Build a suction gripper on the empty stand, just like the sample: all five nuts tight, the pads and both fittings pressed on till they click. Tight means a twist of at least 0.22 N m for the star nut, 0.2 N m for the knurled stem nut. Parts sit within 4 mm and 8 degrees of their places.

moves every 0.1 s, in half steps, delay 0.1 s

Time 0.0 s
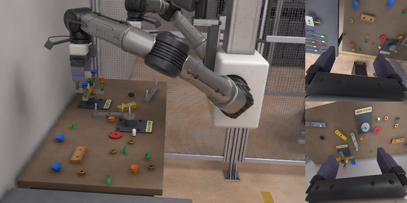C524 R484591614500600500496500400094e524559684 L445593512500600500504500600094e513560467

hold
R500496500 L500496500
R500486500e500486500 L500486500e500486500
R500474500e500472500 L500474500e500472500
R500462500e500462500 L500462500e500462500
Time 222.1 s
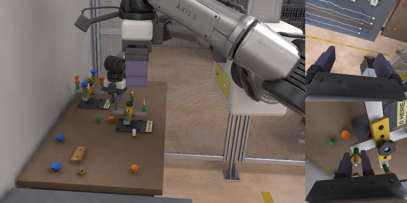C524 R463656599500600500596500473024e518577651 L494554405500600500497500600094e561542372

hold
R501500498
hold
hold
hold
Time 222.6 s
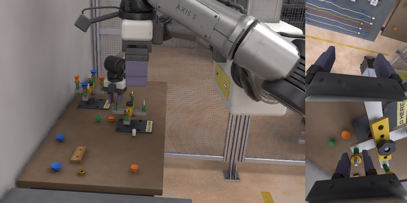C524 R463656599500600500596500472031e518577651 L494554405500600500497500600094e561542372

R500474500
R499450496500494500507e506474506
R494450475500462500500e486472491
R487472447501428498500
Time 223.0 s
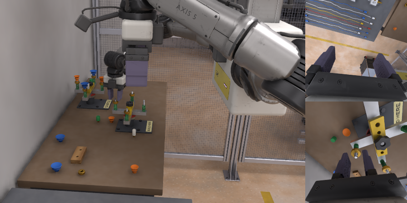C524 R463649598499600500597501477031e518575652 L494554405500600500497500600094e561542372

R480494412501412498500
R475508390500410500500
R474518381500412500500
R474524379500416500500e423512410
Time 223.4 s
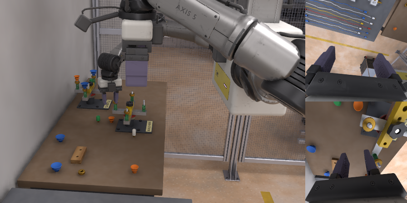C524 R459648579500600500592500540038e507574642 L494554405500600500497500600094e561542372

R474528381498422499500e432512409
R473530383497424501500e439520402
R473532383499424502500e446526399
R473534383499426502500e451524392
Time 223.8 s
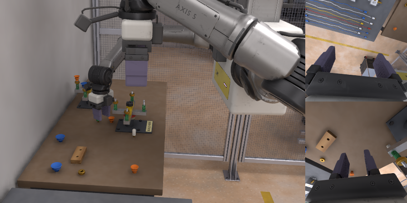C524 R453654553500600500554500584038e492577622 L494554405500600500497500600094e561541371

R475538383500426500500
R474538385500424500500
R474540385499422502500
R474546387499422502500
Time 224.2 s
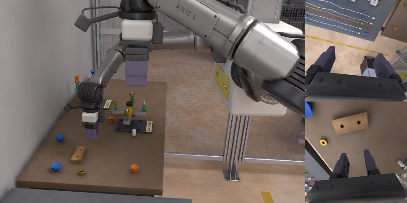C524 R448662528501600500500500600038e483583598 L494554405500600500497500600094e561542372

R475550394499418502500
R477552401499416502500
R484548429499426502500
R489540458499440502500
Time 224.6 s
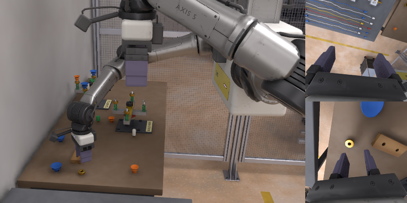C524 R443673506500600500443500582038e482593572 L494554405500600500497500600094e561542372

R493524485500466500500
hold
hold
hold
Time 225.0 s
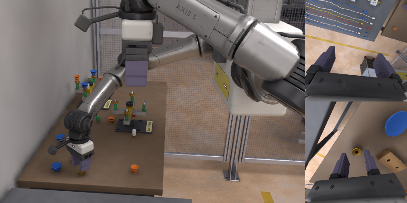C524 R442677502501600500427500568038e484598563 L494554405500600500497500600094e561542372

hold
R499520502
R499538502
R502538501
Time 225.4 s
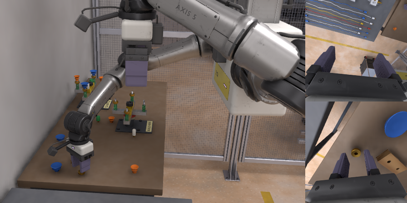C524 R442680503500600500427500569038e485599563 L494554405500600500497500600094e561542372

R500526500499500502461
R497512501
hold
hold
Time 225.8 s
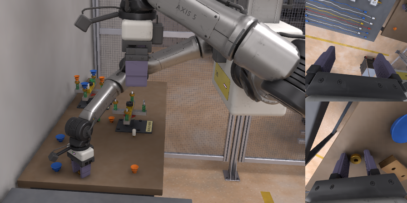C524 R442684503500600500427500569037e486603561 L494554405500600500497500600094e561542372

hold
hold
R501496503500496500500
R504476508500480500500
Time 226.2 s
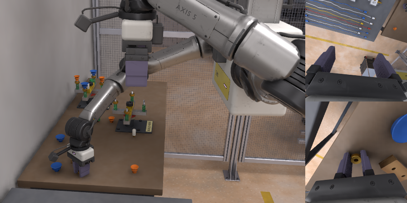C524 R442684503500600500427500568024e486603561 L494554405500600500497500600094e561542372

R511452518500460500500
R523434544500438500500
R538430568501422498500
R547434584501418498500
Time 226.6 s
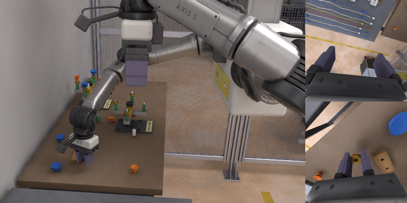C524 R445674509499600500408499539024e483596571 L494554405500600500497500600094e561542372

R552438588501422498500
R553442590501424498500e509440609
R555446593501426498500e516442601
R556450596501428498500
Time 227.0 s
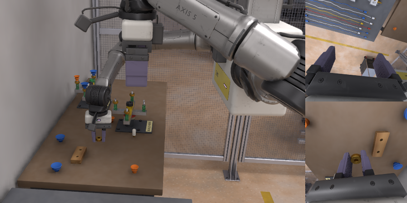C524 R456661528499600500402499482024e482583595 L494554405500600500497500600094e561542372

R556452596501428498500
R557456598501428498500
R557456598501428498500
R557460598501428498500
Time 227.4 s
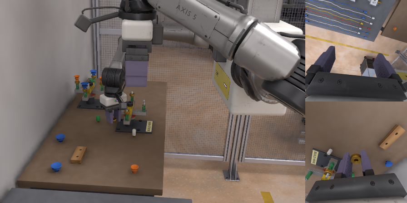C524 R468650549499600499425499434024e489572618 L494554405500600500497500600094e561542371

R557464598503428499500e565464593
R558466601503424499500e576470592
R559470603501422498500e589480592
R561478604501418498500e599486592
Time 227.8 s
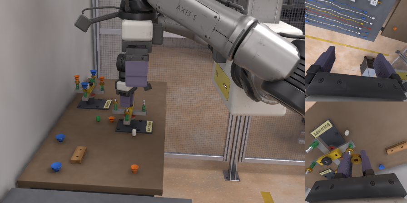C524 R480643570500600500471500404024e503565638 L494554405500600500497500600094e561542372

R559486603500414500500
R555502597500408500500e612524575
R552520588503408499500e607536565
R536532561503424499500e568524536
